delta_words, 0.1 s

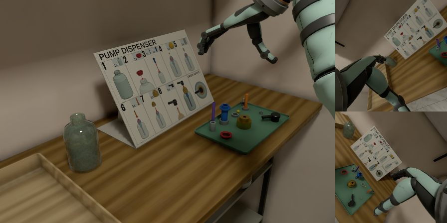R 383 124 925, 0 100 0, -85 0 53, 81, tips 13 -10 103, 20 89 104, 5 90 105. L 132 169 555, 0 100 0, 85 0 -53, 81, tips 13 31 89, 17 -110 90, 3 -111 91. Base. Camera 513, -1 45 89, 100 2 0

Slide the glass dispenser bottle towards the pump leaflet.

R left 2 near 1 tipaway 0 L left 2 down 1 near 1 tipaway 0t500500500i500500500m500500499 B525519489
